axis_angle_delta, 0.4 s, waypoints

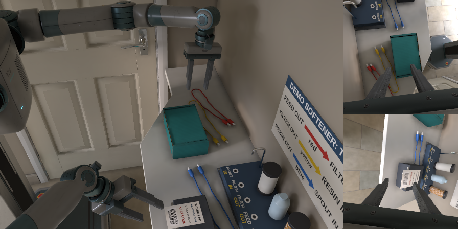R 495 -412 127, 64 1 -77, 77 0 64, 72. L 740 14 235, -13 -17 -98, -99 -1 13, 58. Base. Camera 477 -904 978, 13 72 -68, 98 -18 0

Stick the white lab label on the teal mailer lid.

right position: 1.2 -0.1 -1.1; gripper: 4.0
left position: 0.0 0.0 0.0
base: 0.0 0.0 0.0
